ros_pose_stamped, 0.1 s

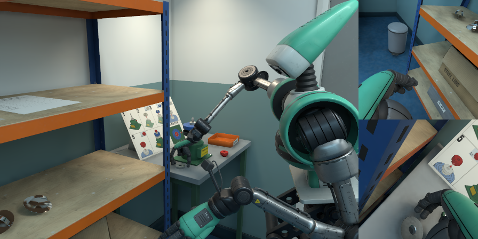R 542 -298 20, 0 0 -100, 97 -23 0, 62, tips 15 8 124, 23 87 126, 7 82 125, -10 41 61, -22 40 56. L 415 304 76, 52 -48 -71, -53 -83 16, 96, tips 15 12 123, 21 -106 124, 4 -106 125, -13 -107 122, -28 -104 102. Base. Camera 246 1010 569, 22 -95 -24, -97 -23 0
right_pose: {position: {x: 0.5421, y: -0.2978, z: 0.0198}, orientation: {x: 0.785, y: 0.619, z: 0.001, w: 0.000}}
right_gripper: {position: 0.0620}
right_thumb: {thumb_x: 0.0149, thumb_y: 0.0075, thumb_z: 0.1240}
right_index: {index_x: 0.0234, index_y: 0.0866, index_z: 0.1256}
right_middle: {middle_x: 0.0066, middle_y: 0.0824, middle_z: 0.1251}
right_ring: {ring_x: -0.0103, ring_y: 0.0412, ring_z: 0.0614}
right_little: {little_x: -0.0217, little_y: 0.0398, little_z: 0.0563}
left_pose: {position: {x: 0.4152, y: 0.3035, z: 0.0756}, orientation: {x: 0.894, y: -0.232, z: 0.340, w: 0.178}}
left_gripper: {position: 0.0960}
left_thumb: {thumb_x: 0.0150, thumb_y: 0.0120, thumb_z: 0.1231}
left_index: {index_x: 0.0211, index_y: -0.1057, index_z: 0.1242}
left_middle: {middle_x: 0.0040, middle_y: -0.1062, middle_z: 0.1253}
left_ring: {ring_x: -0.0126, ring_y: -0.1069, ring_z: 0.1215}
left_little: {little_x: -0.0282, little_y: -0.1044, little_z: 0.1022}
base: {forward: 0.0000, left: 0.0000, turn_left: 0.000}

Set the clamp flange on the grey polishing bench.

right_pose: {position: {x: 0.5429, y: -0.2961, z: 0.0630}, orientation: {x: 0.785, y: 0.619, z: 0.014, w: 0.022}}
right_gripper: {position: 0.0585}
right_thumb: {thumb_x: 0.0147, thumb_y: 0.0095, thumb_z: 0.1243}
right_index: {index_x: 0.0234, index_y: 0.0839, index_z: 0.1255}
right_middle: {middle_x: 0.0065, middle_y: 0.0826, middle_z: 0.1251}
right_ring: {ring_x: -0.0103, ring_y: 0.0412, ring_z: 0.0629}
right_little: {little_x: -0.0217, little_y: 0.0400, little_z: 0.0584}
left_pose: {position: {x: 0.4151, y: 0.3036, z: 0.0759}, orientation: {x: 0.894, y: -0.232, z: 0.340, w: 0.178}}
base: {forward: 0.0000, left: -0.0001, turn_left: 0.000}
